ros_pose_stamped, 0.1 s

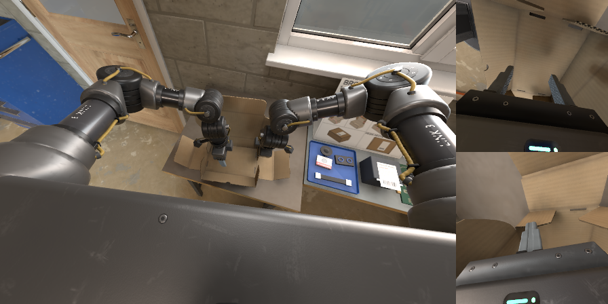R 489 -94 91, 35 6 -94, -94 2 -35, 0. L 422 61 90, 0 -15 -99, 100 -2 1, 72. Base. Camera 112 8 725, 46 6 -88, 13 -99 0
right_pose: {position: {x: 0.4889, y: -0.0940, z: 0.0911}, orientation: {x: -0.691, y: 0.700, z: -0.103, w: 0.147}}
right_gripper: {position: 0.0000}
left_pose: {position: {x: 0.4220, y: 0.0606, z: 0.0905}, orientation: {x: 0.713, y: 0.697, z: -0.052, w: 0.055}}
left_gripper: {position: 0.0716}
base: {forward: 0.0000, left: 0.0000, turn_left: 0.000}

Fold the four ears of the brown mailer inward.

right_pose: {position: {x: 0.4907, y: -0.0940, z: 0.0863}, orientation: {x: -0.691, y: 0.700, z: -0.103, w: 0.146}}
left_pose: {position: {x: 0.4023, y: 0.0980, z: 0.1144}, orientation: {x: 0.714, y: 0.698, z: -0.041, w: 0.041}}
